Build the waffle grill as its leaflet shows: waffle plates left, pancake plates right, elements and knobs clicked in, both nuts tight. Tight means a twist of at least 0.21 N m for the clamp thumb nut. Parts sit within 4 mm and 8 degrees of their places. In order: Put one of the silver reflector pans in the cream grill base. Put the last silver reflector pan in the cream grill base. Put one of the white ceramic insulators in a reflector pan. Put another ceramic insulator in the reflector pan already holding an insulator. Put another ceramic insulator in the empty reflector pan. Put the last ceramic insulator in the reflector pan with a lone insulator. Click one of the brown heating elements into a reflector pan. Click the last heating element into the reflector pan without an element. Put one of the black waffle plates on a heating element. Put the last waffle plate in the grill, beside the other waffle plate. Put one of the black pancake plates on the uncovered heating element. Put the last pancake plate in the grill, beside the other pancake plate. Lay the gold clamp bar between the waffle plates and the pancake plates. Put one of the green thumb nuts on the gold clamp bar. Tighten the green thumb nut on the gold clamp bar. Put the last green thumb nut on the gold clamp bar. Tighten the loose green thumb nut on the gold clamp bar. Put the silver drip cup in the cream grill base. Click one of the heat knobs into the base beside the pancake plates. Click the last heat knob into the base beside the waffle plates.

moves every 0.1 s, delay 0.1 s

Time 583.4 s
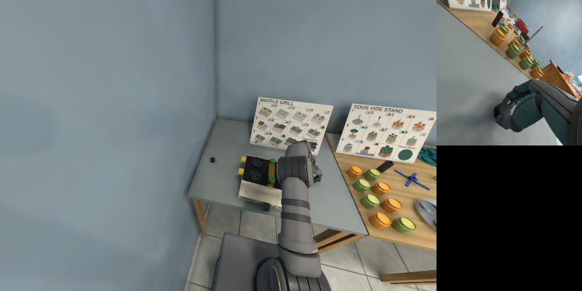C545 R619669359500600500585500448022t513520604i520555605m504555605e553588314

R501469500
R501454499
R500441499
R497432498
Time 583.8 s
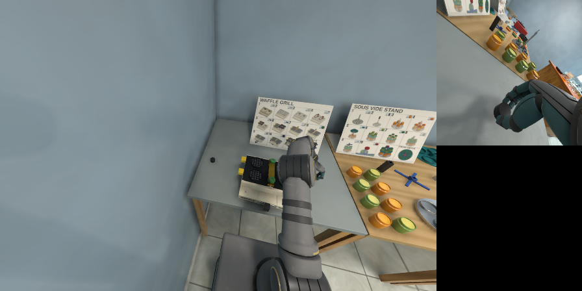C545 R619660359500600500585500448022t513520604i520555605m504555605e552584312

R486437492
R469452482
R454472468
R447488456
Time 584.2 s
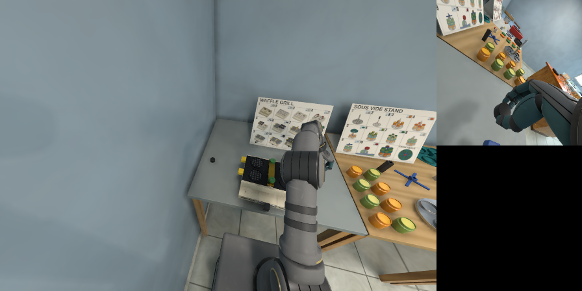C545 R617641358500600500585500448022t513520604i520555605m504555605e548572305

R447497447
R449503443
R452511444
R455522447
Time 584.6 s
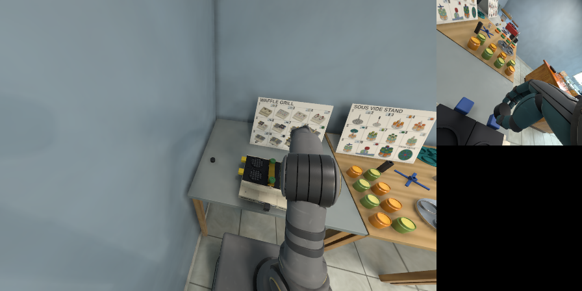C545 R597636340501600501585500448022t513520604i520555605m504555605e539557288

R463533457
R474541470
R486542483
R494536492
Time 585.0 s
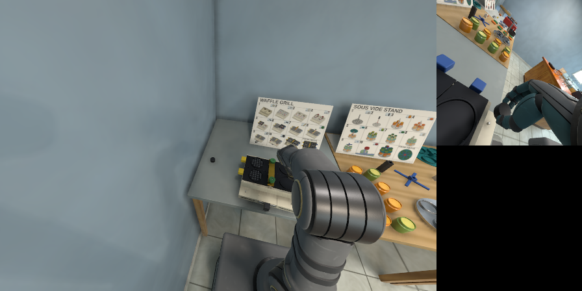C544 R583645325501600501585500448022t513520604i520555605m504555605e538552276

R498525497
R500513499
hold
hold
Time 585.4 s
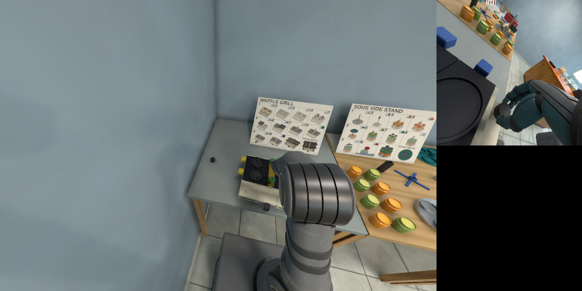C545 R581656322500600500585500448022t513520604i520555605m504555605e535555282

hold
R501501502498500499500
R501502502496500499500
R501505502t502524492m501489496
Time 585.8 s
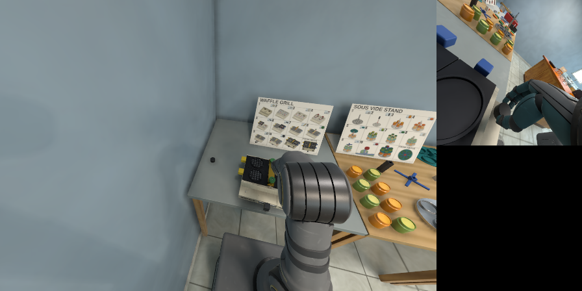C545 R581656322501600499585499448022t513520604i520555605m504555605e535555282

R501506501
R501508501
R501508500
hold
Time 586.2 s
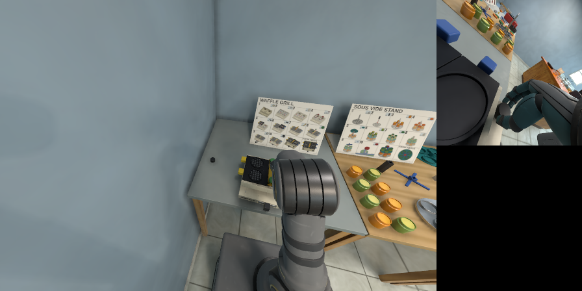C545 R581658323501600496585497448022t512520604i520555605m506555605e534557285

hold
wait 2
Rt503531488i498484495m499486494
R500500501t504532487i497484494m499485494
R500502501i497484494
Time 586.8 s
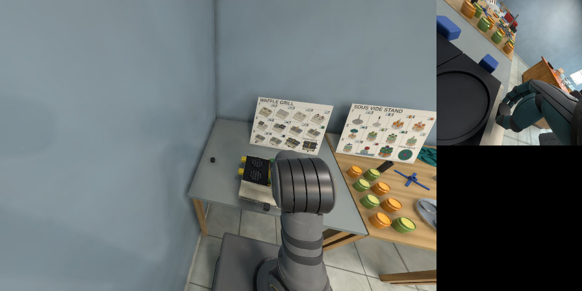C545 R581659323501600496585497448022t512521604i521555605m506556605e533557286

R500505501m499484493
R500507500
R500508500
R500509500500500500500
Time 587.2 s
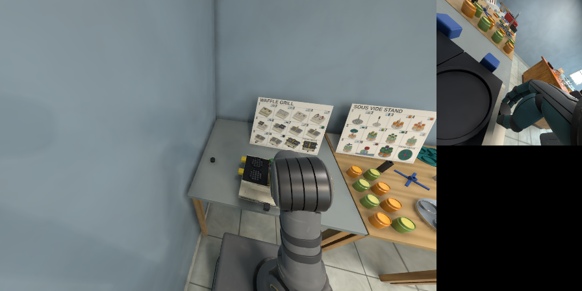C545 R581660323501600496585497448022t512521604i520555605m506556605e533558287

R500511501
R500510501
R500509501
R500505501
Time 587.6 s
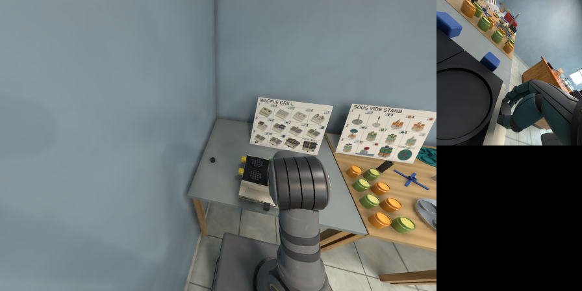C544 R582661323502600496585496448021t512521604i520555605m506555604e533558289

R500501501
R500497501
R500494500
hold
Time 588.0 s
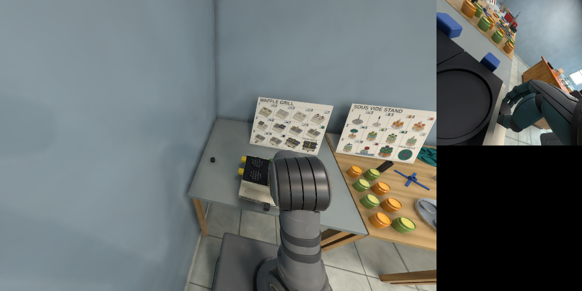C545 R581660323502600496585497448021t512522604i520556605m506556605e533558287

hold
hold
Rt503524491i498487496m499487494
Rt501509498i499496499m499495498
Rt500499500i500501500m500501500
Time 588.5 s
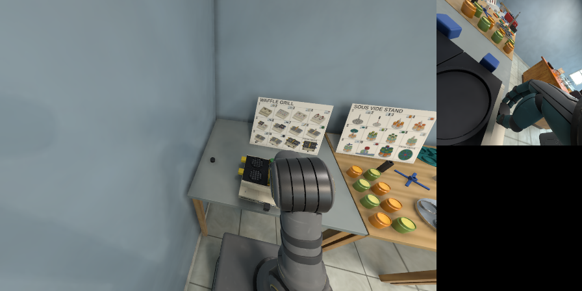C545 R581660322501600496585497448022t512521604i521556605m506556606e533557286

Rt500499500i500501500m500501500
Rt500498500i500501500m501501500
Rt500498500i500502500m500502500
R501500501t500495500i500505500m500505500
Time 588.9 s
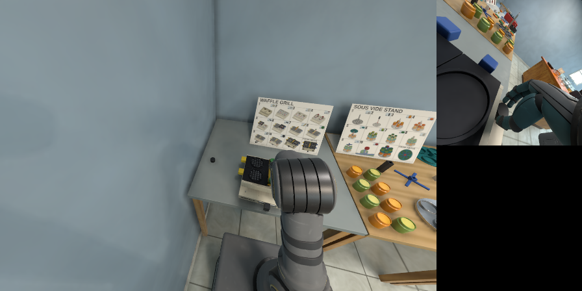C545 R581659323502600496585497448026t512519604i521558606m506558606e533557286

Rt500491500i499510500m500510500
Rm500509499
hold
hold
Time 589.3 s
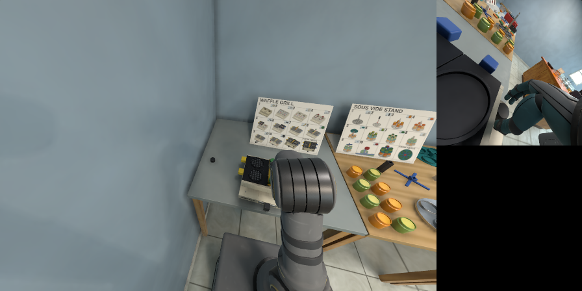C545 R581659323501600496585497448043t512511604i520567606m506568605e533557286

Rm499501500
R501498500
R501491500
R500481500500499500500
R497468502500495500500
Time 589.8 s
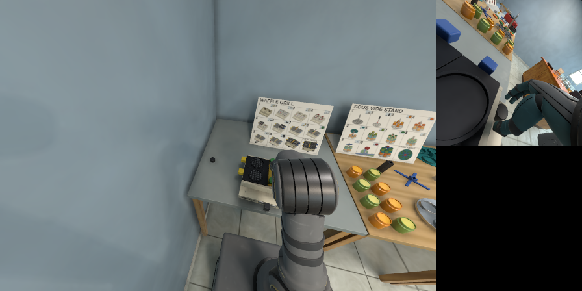C545 R582657323502600496585497448046t512510604i520568606m505569605e534557286

R492459506500490500500
R480455516500483500500
R467458526500477500500
R454467536500473500500
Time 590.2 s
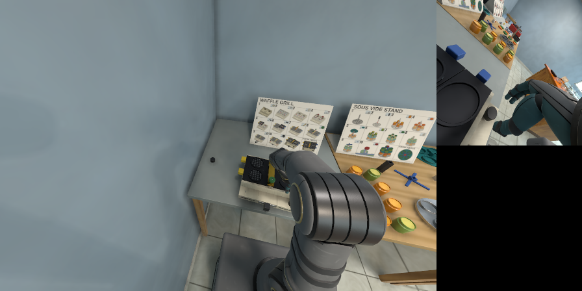C545 R577644326502600497592497460046t512510604i520568606m505569605e537552275

R447478541500470500500
R445489542500468501500
R446495541500467501500
R448499539501467501500
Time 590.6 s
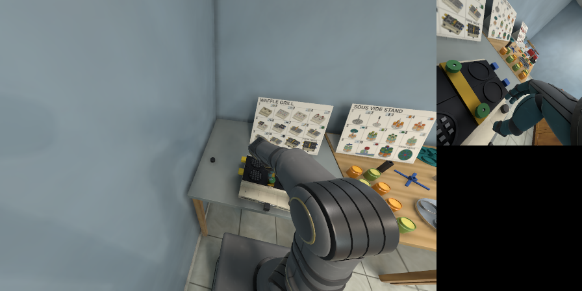C545 R559636340503600498600497496046t512510604i520568606m505569605e536551271

R450500538501468501500
R451500538501468501500
R453500537500468501500
R453500537500467501500
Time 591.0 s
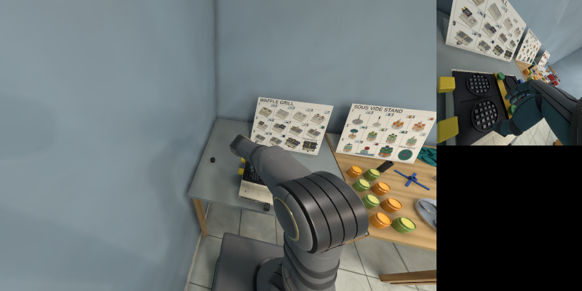C545 R541636353503600499594498534046t512510604i520568606m505569605e531552274

R453500537500467502500
R452500537501467502500
R452500538501467502500
R451500539501468501500
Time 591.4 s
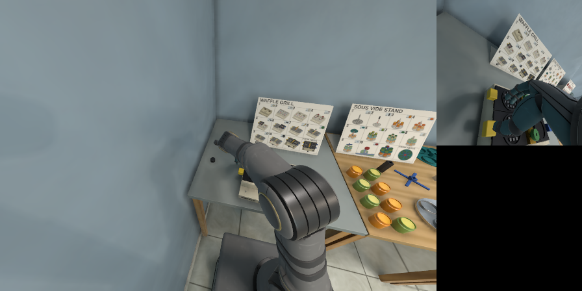C545 R524636366502600500573499568046t512510604i520568606m505569605e527555278

R450501540500468501500
R448505541500468501500
R448511542500468502500
R451523540500469502500
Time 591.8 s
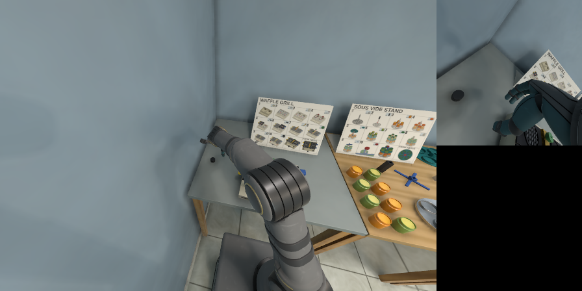C545 R506637380502600500542500591046t512510604i520568606m505569605e523560286

R457533535500472502500
R469541525501477501500
R482542516501482501500
R493537508501489501500
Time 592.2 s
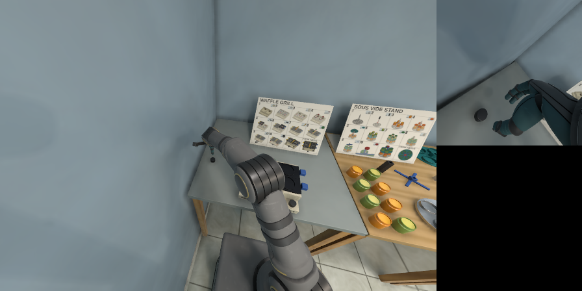C545 R491648391501600499510500599046t512510604i520568606m505569605e520570297

R499528503
R501517501500498501500
hold
R502501500
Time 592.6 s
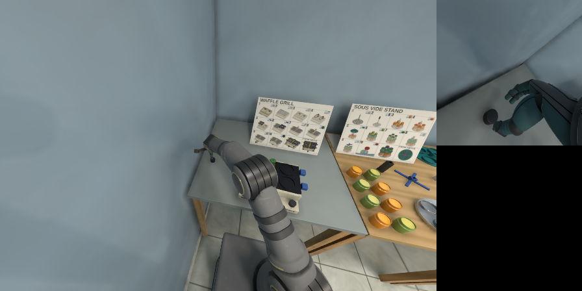C545 R489658392500600500503500600046t512510604i520568606m505569605e519575302

hold
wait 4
R502499500
hold
hold
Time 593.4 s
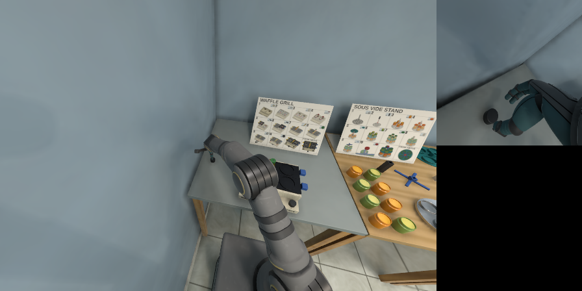C545 R490658392500600500503500600046t512510604i520568606m505569605e520575302

R501500500
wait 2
R501510500
R501521500
R501526500
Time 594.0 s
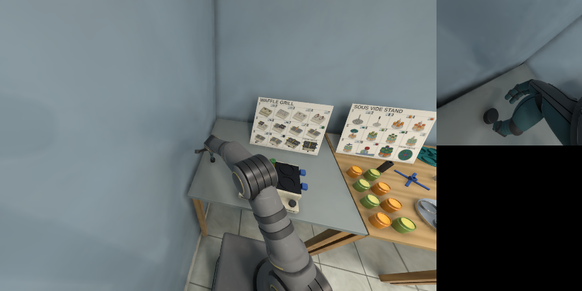C545 R490660393500600500503500600046t512510604i520568606m505569605e519576302

R501523500
R501518500
R502514500
R501508499
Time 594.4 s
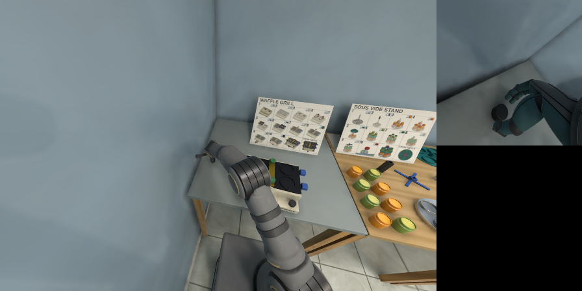C545 R490668393500600500503500600046t512510604i520568606m505569605e517580304

R501503499
hold
hold
Rt500503500i500497499m500497500
Rt500506500i500495499m500495500
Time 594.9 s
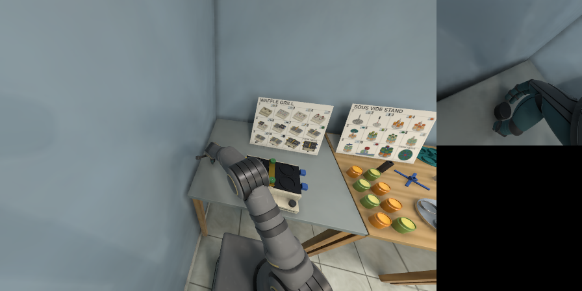C545 R490669392500600500503500600046t512510604i520568606m505569605e517581304

Ri500495500
Rt500505500i500495500m500495500
Rt500504500i500496500m500495500
Rt500504500i500496500m500495500
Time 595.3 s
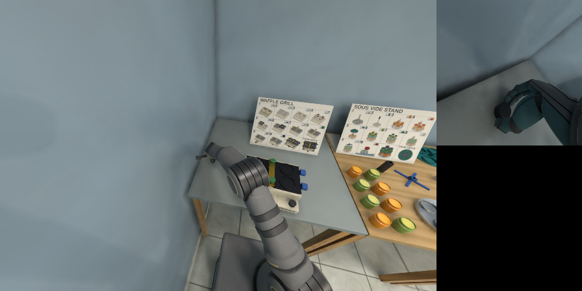C545 R490669392500600500503500600035t512516604i520562605m505564605e517581304

Rt500504500i500496500m500495500
Rt500504500i500496500m500495500
Rt500504500i500496500m500495500
Ri500499500m500499500
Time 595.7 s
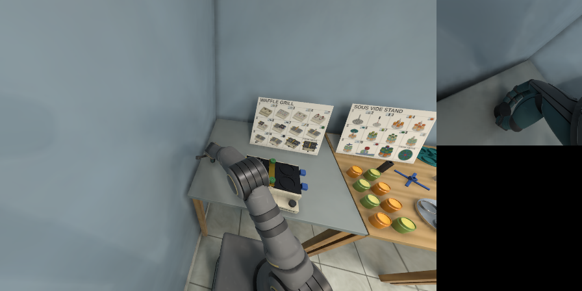C545 R490669392500600500503500600026t512519605i520557605m505557606e517581304

Rt501513497i499495499m500495498
Rt502522493i499491497m500491496
Rt502524492i499489497m500489496
Rt502524492i499487496m500487495
R501498500
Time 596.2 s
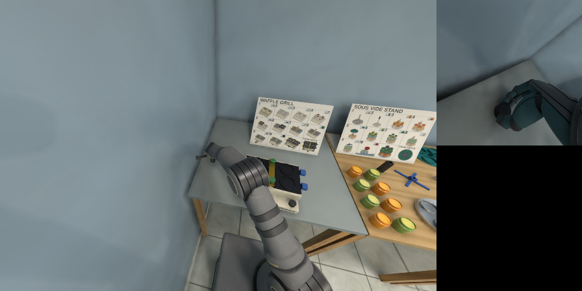C545 R490669392500600500503500600023t513522604i520557605m505557605e517581304

R501489500
R501477500501498500500
R501462500501495500500
R501450500500491500500
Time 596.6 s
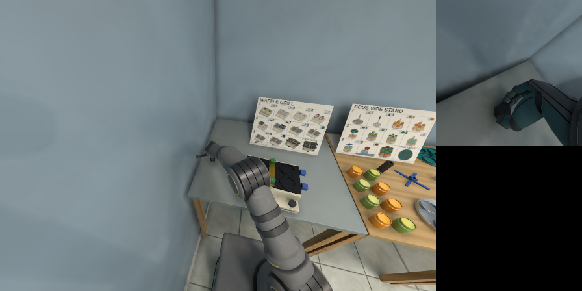C545 R490666392500600500502500600022t512521604i521556605m506557605e518579304

R502438500500488500500
R501431500499485501500
R501426500500482500500
R501425500499480500500
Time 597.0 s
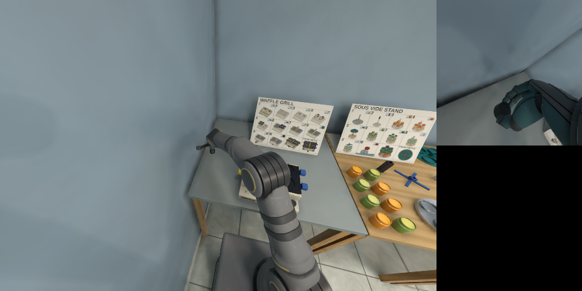C545 R490647392500600501489499599022t512521604i521556605m506556605e526570300

R503424498500479500500
R506427494499478501500t504524491
R515437481500477501500
R525453468499477501500
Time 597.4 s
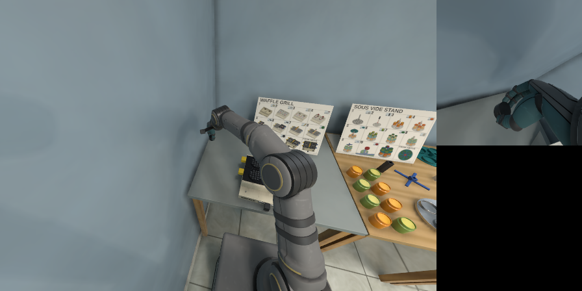C545 R490621392500600501465500594022t513521604i521556605m506556605e535565297

R534482456500476500500
R538509451499476500500
R539532450499476500500
R538541451499477500500
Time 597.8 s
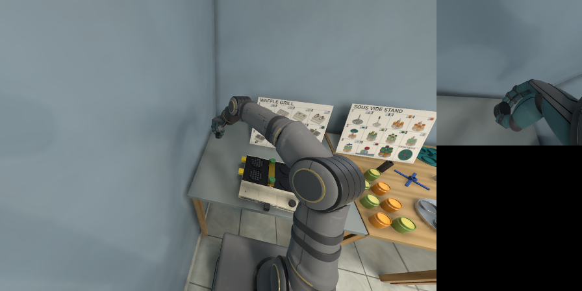C545 R500611379500600501440499580022t514521604i521556605m506556605e546556286

R537546452499477500500
R537547452499478500500
R536547452498478500500e520498485
R536546453499479500500
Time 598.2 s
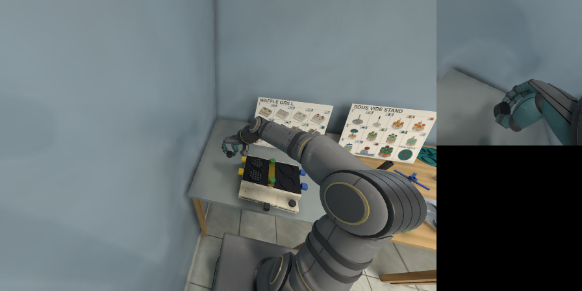C545 R513626362500600501420500560022t514521604i521556605m506556605e553553276

R535546454499481500500
R534545456499483500500
R528543462499486500500
R522539470499489500500
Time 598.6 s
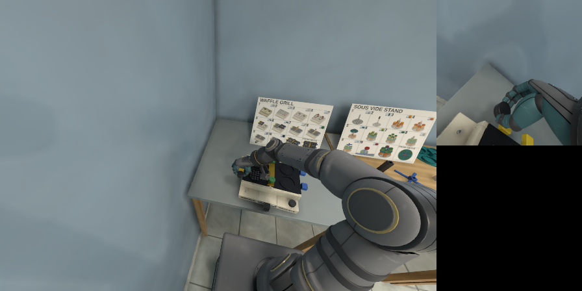C545 R525642346500600501408500540022t514521604i521556605m506556605e560553273

R514534482499493500500
R508527491499496500500
R503517497
hold
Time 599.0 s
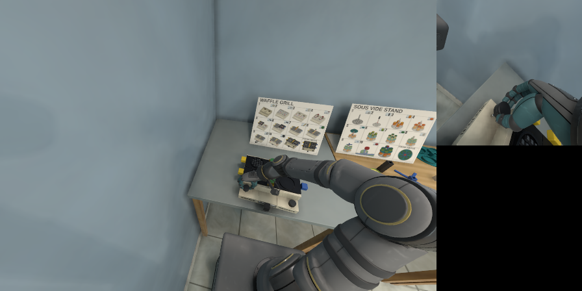C545 R531655338500600500404500530022t514521604i521556605m506556605e568556275

hold
R500500500
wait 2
R501500501
R502501501501499500500
R502503501
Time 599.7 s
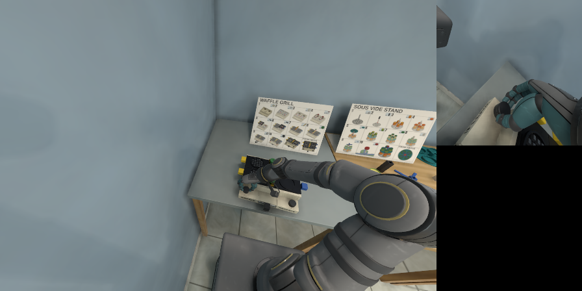C545 R531657337500600500404500529022t514521604i521556605m506556605e569557276

R501505501t501524492
R500507500
R500507500
R501505500
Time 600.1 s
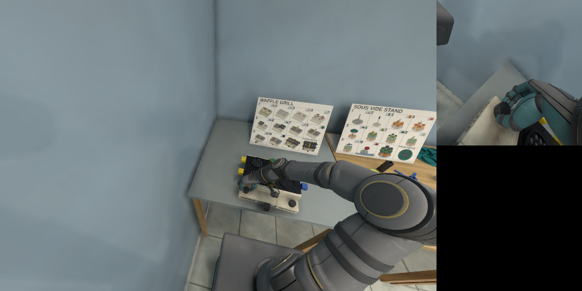C545 R531658338500600501404500528022t513521604i521556605m506556605e570558277

hold
hold
hold
Rt503531488i497485495m499485494
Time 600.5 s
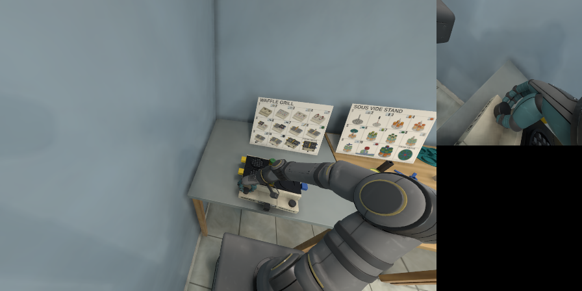C545 R531660338500600501404500528022t513521604i521556605m506556605e571559278

R500500500t504532486i497484494m498484493
R500502500
R500504500m499484493
R501507500
R501508501
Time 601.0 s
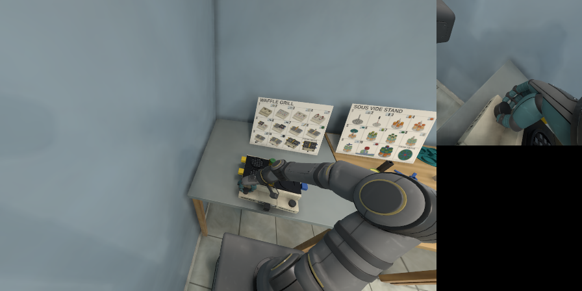C545 R531660338500600501404500528021t513522604i521556605m504556605e571559278

R501509500
R501510500
R501510500
R501508500
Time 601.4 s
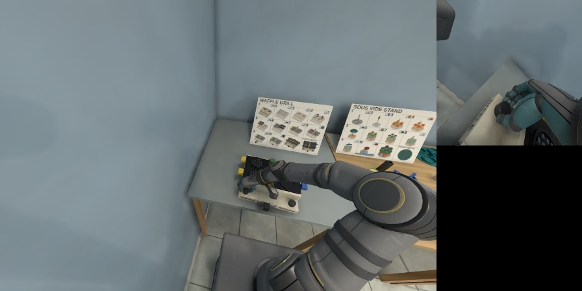C544 R531661338500600501404500528021t513521604i521555605m505555604e572560279

R501504500
R501500500
R501496500
R501494500
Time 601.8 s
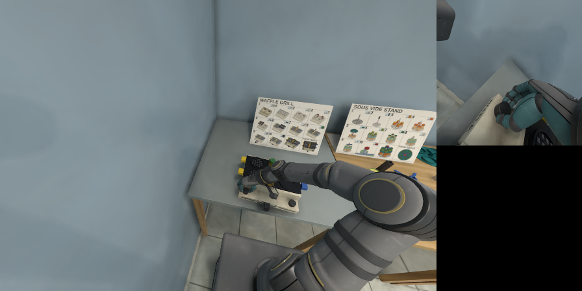C544 R531661338500600501404500528021t513521604i521555605m505555604e572560279

R501494500
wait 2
Rt502525491i497488496m499488495
Rt500509498i499496499m500496499
Rt500499500i500501500m500501500
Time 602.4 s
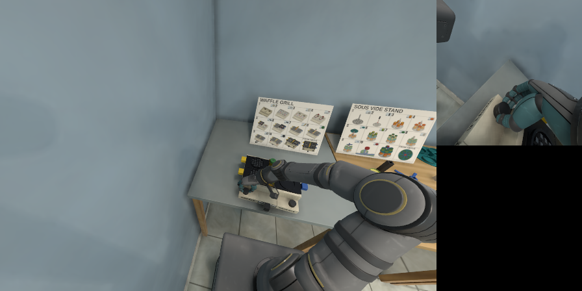C545 R531660337500600501404500528022t513521604i521556605m505556605e571559278

Rt500499500
Rt500499500i500501500m500501500
Rt500498500i500502500m500502500
Rt500495500i500505500m500505500
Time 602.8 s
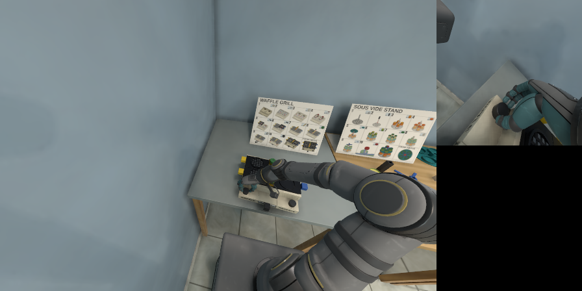C545 R531659338500600501404500528026t513519604i521558605m505558606e571559278

Rt500490500i500511500m500511500
Rt500486500i499515500m500515500
Rt500484500i499518500m500517500
Rt500488500i499512500m500512500
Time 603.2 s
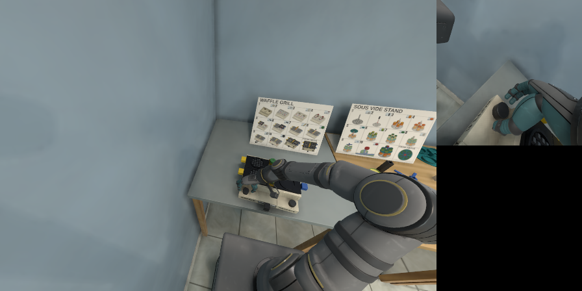C545 R531659338500600501404500528051t513508605i521571605m505571606e571559277

hold
hold
hold
R500498500
R500492500
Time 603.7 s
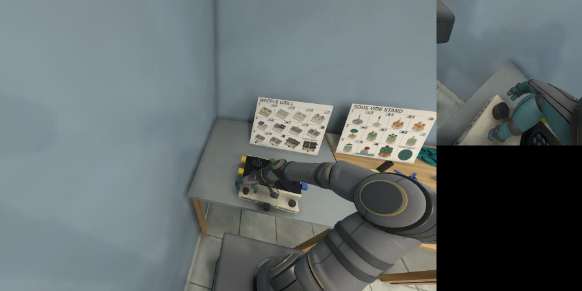C545 R531659338500600501404500528069t513498604i520580605m505580606e571559277

R500484500
R501474500
R501467500
R501461500
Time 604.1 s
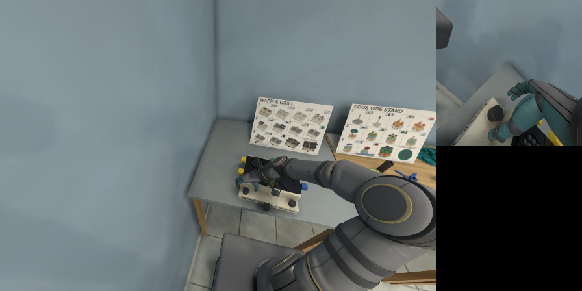C545 R531653338500600501404500528069t513498604i520580605m505580606e568557275

R500459500
R500462500
R500469500
R501481500
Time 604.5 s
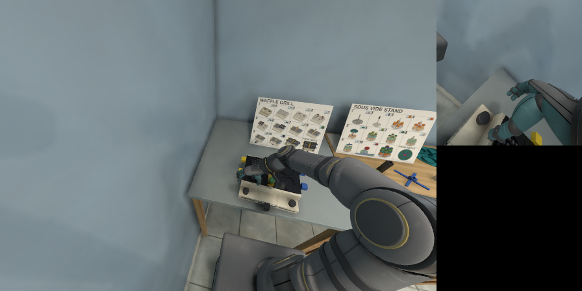C545 R531641338501600501404500528069t513498604i520580605m505580606e558551267

hold
R501498501
hold
hold
